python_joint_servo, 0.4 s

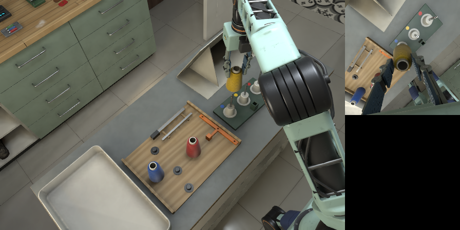R joints -7 35 -50 82 27 75 -9, 514 -230 259, 0 0 -100, -58 -82 0, 44. Torso joints 398. Base. Camera 176 304 968, 44 -31 -84, -69 -71 -9
arm.servo_j([-0.124, 0.606, -0.869, 1.431, 0.465, 1.315, -0.154])
arm.gripper.move(0.044)
torso.move(0.398)
base.move(0.000, 0.000, 0.000)

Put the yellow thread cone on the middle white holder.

arm.servo_j([0.027, 0.677, -0.864, 1.359, 0.510, 1.326, -0.279])
arm.gripper.move(0.034)
